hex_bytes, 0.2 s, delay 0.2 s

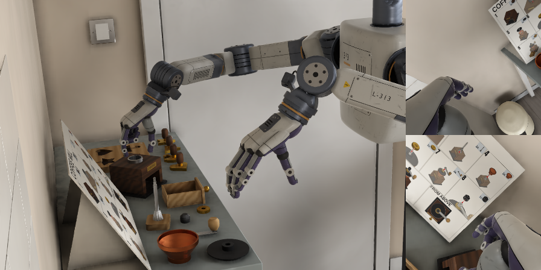R -218 604 1726, -2 100 -1, -91 -2 -42, 36, tips 15 12 124, 15 82 125, 6 43 73, -10 41 64, -22 40 56. L 83 475 1133, 0 100 0, 97 0 23, 96, tips 15 12 123, 21 -106 124, 4 -106 125, -13 -107 122, -28 -104 102. Camera 747, -2 31 95, 100 6 0

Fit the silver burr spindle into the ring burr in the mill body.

A628027A07CF7EC95FA078008008008008008008008008008008008007F8801812801800800800800800000800800800800800800800800800800800800800800800
